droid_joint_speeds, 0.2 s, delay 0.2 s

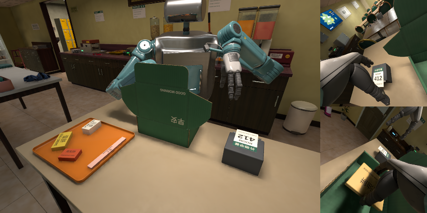R joints 49 35 -36 125 62 -88 2, 438 -104 111, -1 0 -100, 51 86 -1, 82, tips 15 -2 125, 21 95 126, 4 95 125. L joints 81 25 -49 117 46 -115 62, 512 113 237, 0 0 -100, -100 0 0, 96, tips 15 12 123, 21 -106 124, 4 -106 125. Torso joints 247. Base. Camera 1081 -126 458, -89 -3 -45, -2 100 -3

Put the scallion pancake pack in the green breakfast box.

[-0.26, -0.07, -0.21, -0.30, -0.24, 0.42, -0.31, 0.30, 0.000, 0.000, 0.000, 0.000, 0.000, 0.000, 0.000, 0.000, 0.000, 0.00, 0.00, 0.00, 0.00, 0.00, 0.00, 0.00, 0.00, 0.000, 0.000, 0.000, 0.000, 0.000, 0.000, 0.000, 0.000, 0.000, 0.000, 0.000, 0.000, 0.00]
